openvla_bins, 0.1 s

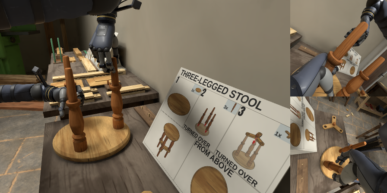R -109 -108 713, 14 73 67, -29 68 -67, 35, tips 15 22 125, 24 72 126, 6 72 126, -10 41 66, -21 39 60. L -239 15 735, 52 42 -75, -85 35 -40, 36, tips -26 17 107, 20 -35 73, 6 -32 77, -8 -25 78, -19 -29 83. Base. Camera 437, -2 -93 -37

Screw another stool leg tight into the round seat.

128 128 128 128 127 128 76 128 133 128 128 123 128 128 123 128 128 128 128 128 128 128 128 128 128 128 128 128 95 128 128 128 128 128 128 128 128 128 128 128 128 128 128 128 128 128 128
